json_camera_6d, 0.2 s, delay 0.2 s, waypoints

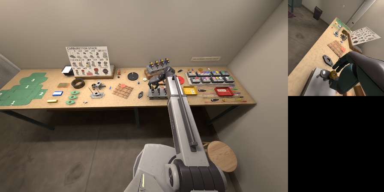R 85 -79 912, 1 58 81, -97 -18 13, 28, tips 15 25 122, 24 69 123, 6 69 123, -8 31 78, -18 32 70. Base. Camera 1678, 0 -58 -82
{"arm": {"position": [0.085, -0.079, 0.912], "rotation": [-0.223, 0.793, -0.567, -0.975, -0.178, 0.134], "gripper": 0.028, "thumb": [0.015, 0.025, 0.122], "index": [0.024, 0.069, 0.123], "middle": [0.006, 0.069, 0.123], "ring": [-0.008, 0.031, 0.078], "little": [-0.018, 0.032, 0.070]}, "base": [0.000, 0.000, 0.000]}

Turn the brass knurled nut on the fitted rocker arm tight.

{"arm": {"position": [0.085, -0.081, 0.913], "rotation": [0.660, 0.609, -0.439, -0.751, 0.537, -0.384], "gripper": 0.027, "thumb": [0.014, 0.025, 0.122], "index": [0.024, 0.068, 0.123], "middle": [0.006, 0.069, 0.123], "ring": [-0.008, 0.031, 0.078], "little": [-0.018, 0.032, 0.070]}, "base": [0.000, 0.000, 0.000]}
